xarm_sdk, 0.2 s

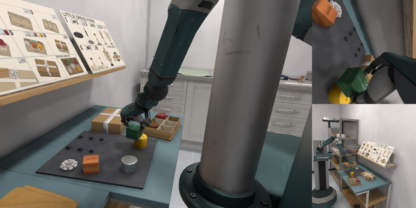R 395 507 118, 51 1 -86, -3 100 0, 31, tips 15 15 125, 15 77 126, 6 45 63. Base. Camera -241 186 439, 90 33 -30, 36 -93 6
arm.set_servo_cartesian([395.3, 506.9, 117.9, 180.0, 30.4, -178.5])
arm.set_gripper_position(273)
arm.move_thumb(15.3, 14.9, 124.6)
arm.move_index(14.8, 76.7, 125.5)
arm.move_middle(6.2, 44.8, 63.0)
base.move(0.0, 0.0, 0.0)

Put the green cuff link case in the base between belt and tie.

arm.set_servo_cartesian([403.5, 508.5, 120.0, 180.0, 30.4, -179.1])
arm.set_gripper_position(137)
arm.move_thumb(14.4, 24.4, 123.5)
arm.move_index(15.8, 67.2, 124.5)
arm.move_middle(6.2, 44.7, 63.3)
